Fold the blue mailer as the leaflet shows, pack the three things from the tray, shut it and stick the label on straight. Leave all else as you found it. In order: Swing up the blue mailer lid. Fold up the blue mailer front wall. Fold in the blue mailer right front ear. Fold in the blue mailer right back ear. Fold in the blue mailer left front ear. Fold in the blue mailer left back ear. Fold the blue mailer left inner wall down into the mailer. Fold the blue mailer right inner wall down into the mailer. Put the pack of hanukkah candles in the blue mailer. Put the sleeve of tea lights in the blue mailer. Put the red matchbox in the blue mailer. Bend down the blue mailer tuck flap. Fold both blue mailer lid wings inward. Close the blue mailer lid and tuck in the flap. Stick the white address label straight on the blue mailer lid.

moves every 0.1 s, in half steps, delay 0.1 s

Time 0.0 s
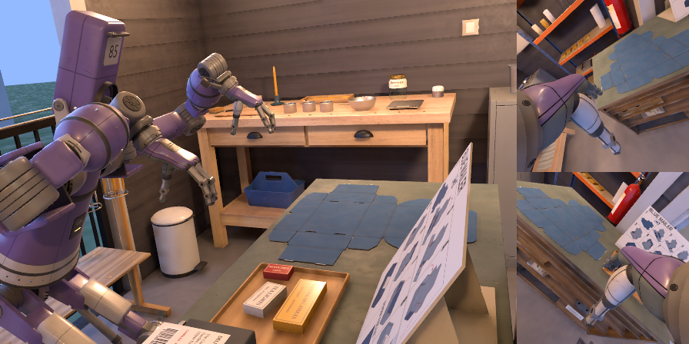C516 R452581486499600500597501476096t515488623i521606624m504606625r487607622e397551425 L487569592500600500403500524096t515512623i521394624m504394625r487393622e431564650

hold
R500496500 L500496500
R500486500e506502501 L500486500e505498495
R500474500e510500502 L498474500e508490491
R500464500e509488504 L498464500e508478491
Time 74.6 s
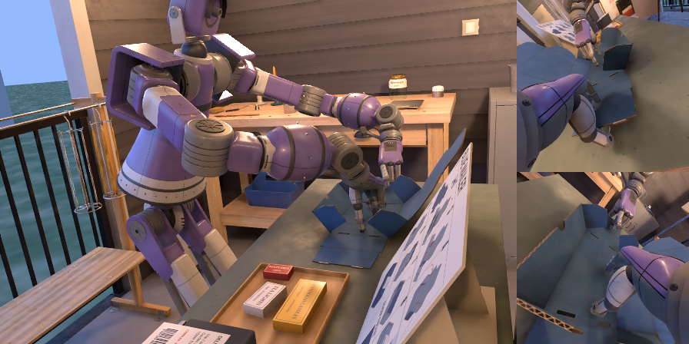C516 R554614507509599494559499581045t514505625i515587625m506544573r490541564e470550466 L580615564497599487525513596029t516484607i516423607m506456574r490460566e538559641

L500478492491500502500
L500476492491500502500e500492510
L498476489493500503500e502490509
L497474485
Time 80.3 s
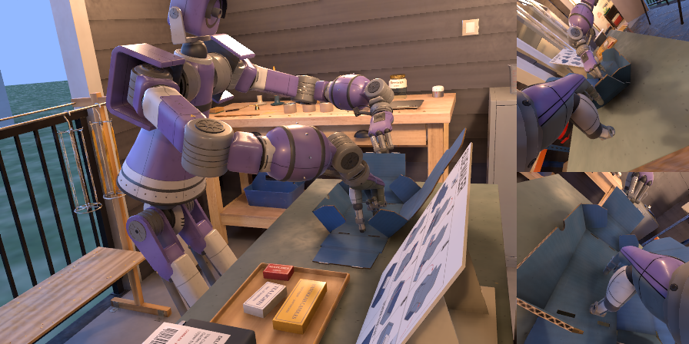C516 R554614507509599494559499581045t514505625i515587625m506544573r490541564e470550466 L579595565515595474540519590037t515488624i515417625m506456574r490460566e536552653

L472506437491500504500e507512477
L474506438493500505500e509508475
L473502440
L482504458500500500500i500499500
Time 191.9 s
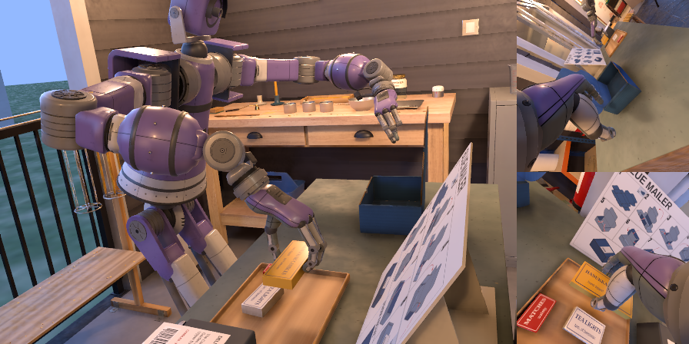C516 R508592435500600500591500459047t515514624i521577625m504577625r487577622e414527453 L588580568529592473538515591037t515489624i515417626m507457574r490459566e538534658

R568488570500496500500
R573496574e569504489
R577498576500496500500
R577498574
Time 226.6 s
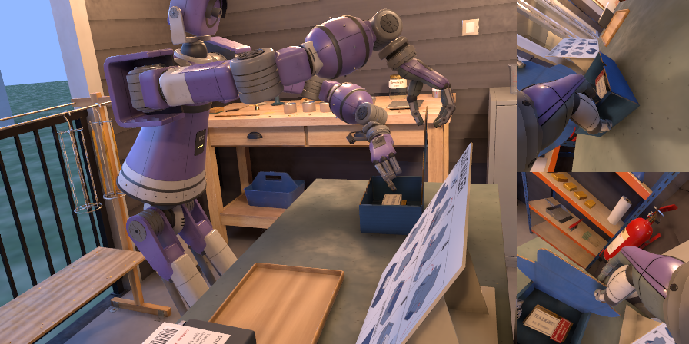C516 R588556501494600503594507466015t516534622i521563624m504565625r488567621e497520486 L579607543532591474530516594014t515474625i515433625m506456570r490460566e543546641

R502500500t499493502i500503501m500502501 Lm500500507
Rm500501500
Rt500499501i500499500m500497500r500498500 Lt500496500i500503500m499501506
Rt500504500i500496500m500495500r500496500 Lt500495500i500505500m499501505
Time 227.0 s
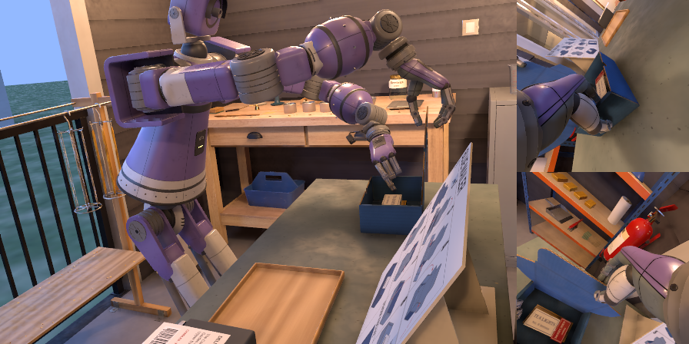C516 R588556501494600503594507466022t515528624i521566625m504566625r488567621e497521486 L579607543532591474530516594014t515474624i515433625m506456570r490460566e543546641

Rm500495500 Lt500495500i500505500m500500504
Rt500504500i500496500m500495500r500496500 Lt500495500i500505500m500500504
Rt500503500i500496500m500495500r500496500 Lt500496500i500505500
Rt500503500i500496500m500495500r500496500 Lt500496500i501505500
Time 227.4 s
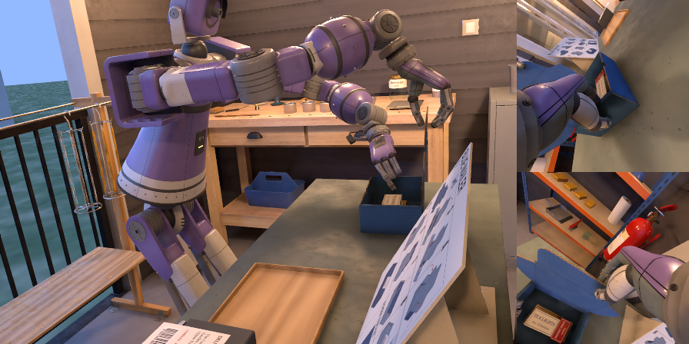C516 R588556501494600503594507466011t515533624i521560625m504559625r488562621e497520486 L579607543532591474530516594005t515468625i515439626m506456570r490460566e543546641

Rt500503500i500496500m500495500r500496500 Lt500501500i501506500
Rt500503500i500495500m500495500r500496500 Li501505500
Rt500504500i500495500m500495500r500496500 Li500505500
Rt500504500i500495500m500496500r500496500 Lt500498500i500505500
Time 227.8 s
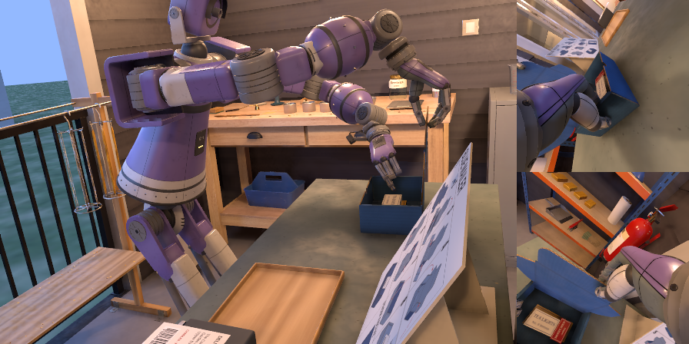C516 R588556501494600503594507466002t515537624i521555625m504553626r488557621e497520486 L579607543532591474530516594003t515469625i516445626m506456570r490460566e543546641

Rt500501500i500499500m500499500r500494500 Lt501488497i502510496m500501503r500500499
Rt501510496i500495497m500497497r500493500 Lt502478492i504520490m500501501r500500497
Rt502521491i499490495m501494496 Lt503471487i505526485m500500498
Rt503527487i499487493m501492495r501496498 Lt503472488i505525486m500499498r500500497
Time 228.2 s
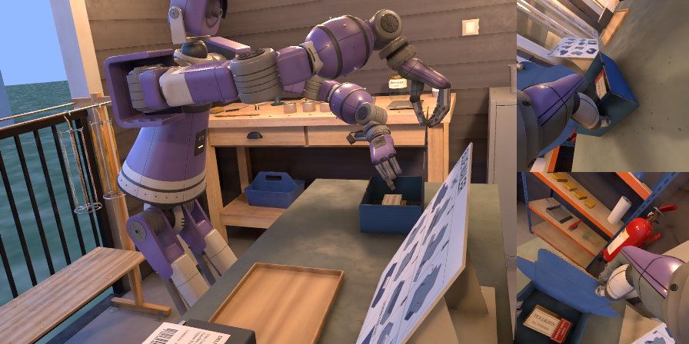C516 R588556501494600503594507466000t515538624i521552624m504552625r487552622e497520486 L579607543532591474530516594000t515466624i517448625m506455568r490460563e543546641

Ri499488494r501494497 Li505524487m500500498r500500497
Rt503525489m500492496 Lm500500498
Ri499488495r501495498 L497520505r500500497
hold
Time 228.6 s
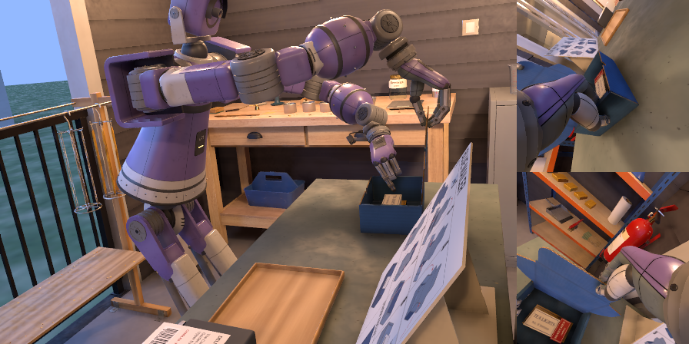C516 R588556501494600503594507466000t515539624i520552624m504552625r487552622e497520486 L579607543532591474530516594000t514465624i516447625m506453565r490460560e543546641

Lt504474489i505526486m500501499r500499497
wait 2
Lm500501499r500499499
R504500499
hold
Lm500501499r500499499
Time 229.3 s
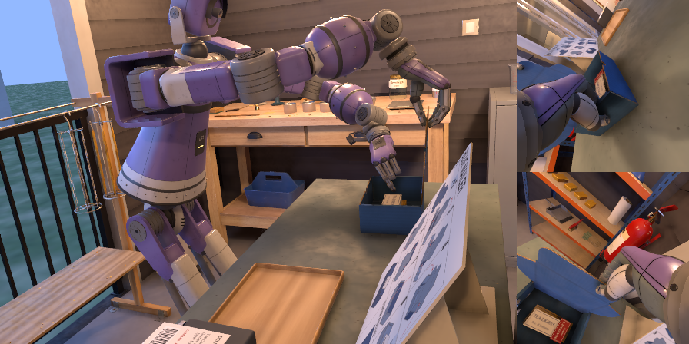C516 R588556501494600503594507466000t515539624i520552624m504552625r488552622e498520486 L579607543532591474530516594000t514465624i517447625m506454564r490458557e543546641

hold
hold
R491500502493500484500e480502469
R482500507487500471500t502525489r501494497e460510445
R476502506487500465500e452516442
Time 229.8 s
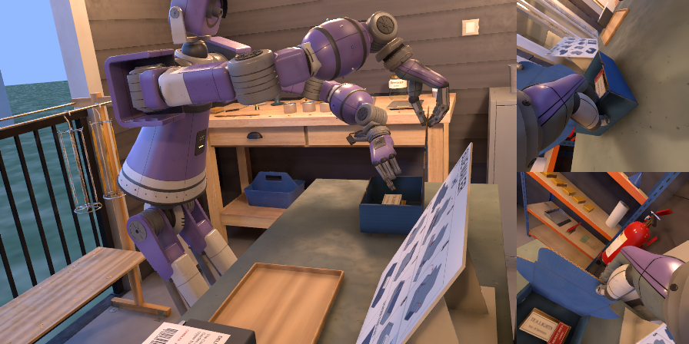C516 R587556502504600498594495466000t515539624i520552624m504552625r488552622e493521480 L579608543532591474530516594000t514464623i517447625m506454563r490457556e543546641

R480502506487500463500 Lt505475490
R487504506487500463500
R493506505489500465500
R495508505489500465500
